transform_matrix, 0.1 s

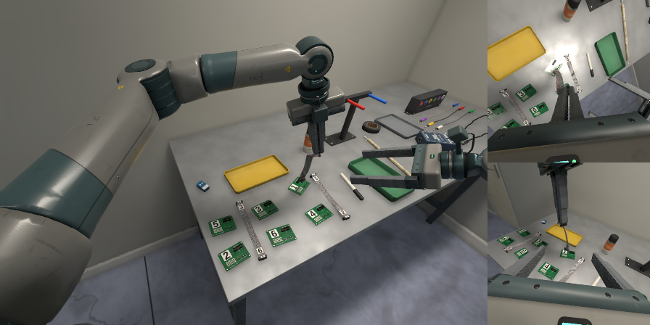R 660 -174 1048, 29 83 -48, 94 -33 0, 120. L 670 -48 1076, 12 -26 -96, 34 -90 28, 5. Camera 136 21 1460, 72 21 -66, 28 -96 0
right matrix: 0.160 0.943 0.291 0.660 0.455 -0.332 0.826 -0.174 0.876 0.000 -0.483 1.048; gripper: 0.120
left matrix: 0.932 0.344 0.118 0.670 0.363 -0.896 -0.257 -0.048 0.018 0.282 -0.959 1.076; gripper: 0.005

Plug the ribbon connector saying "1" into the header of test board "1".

right matrix: 0.196 0.921 0.337 0.655 0.456 -0.389 0.800 -0.178 0.868 -0.003 -0.496 1.048
left matrix: 0.932 0.344 0.118 0.670 0.363 -0.896 -0.256 -0.047 0.018 0.282 -0.959 1.076; gripper: 0.000
